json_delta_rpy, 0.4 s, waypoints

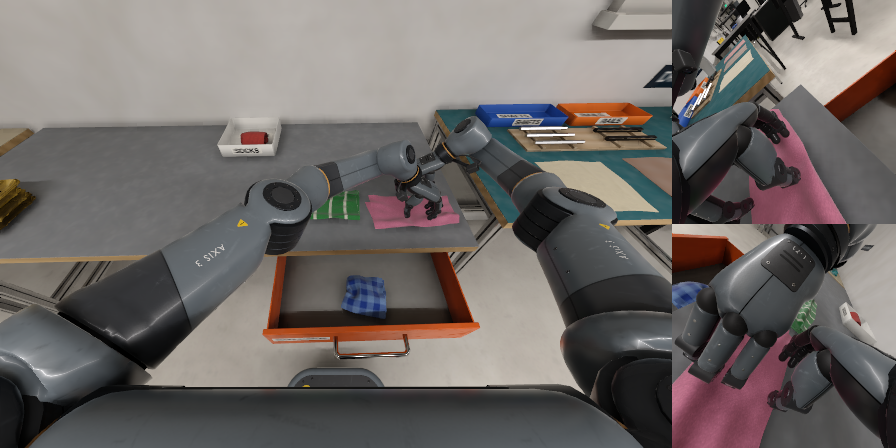R 662 -252 844, 0 0 -100, 0 100 0, 49, tips 16 14 124, 27 80 125, 6 80 125, -16 80 121. L 569 -254 842, 1 -1 -100, -1 100 -1, 49, tips 16 -14 123, 27 -80 125, 6 -80 125, -16 -80 121. Base. Head 0 52. Camera 125 0 1361, 62 0 -79, 0 -100 0

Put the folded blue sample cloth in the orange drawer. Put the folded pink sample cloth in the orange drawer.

{"right": {"position": {"x": 0.3, "y": -0.3, "z": 0.6}, "grip": 0.52, "thumb": {"thumb_x": 0.1, "thumb_y": -0.3, "thumb_z": 0.0}, "index": {"index_x": 0.4, "index_y": 0.2, "index_z": 0.0}, "middle": {"middle_x": 0.0, "middle_y": 0.1, "middle_z": 0.0}, "ring": {"ring_x": -0.4, "ring_y": 0.2, "ring_z": 0.0}}, "left": {"position": {"x": 0.3, "y": 0.0, "z": 0.7}, "rotation": {"roll": 0.0, "pitch": -0.1, "yaw": 0.0}, "thumb": {"thumb_x": 0.1, "thumb_y": 0.3, "thumb_z": 0.0}, "index": {"index_x": -0.5, "index_y": -0.2, "index_z": 0.0}, "middle": {"middle_x": 0.0, "middle_y": -0.1, "middle_z": 0.0}, "ring": {"ring_x": 0.4, "ring_y": -0.2, "ring_z": 0.0}}, "base": {"forward": -0.1, "left": 0.0, "turn_left": 0.0}, "head": {"pan": 0.1, "tilt": 0.0}}
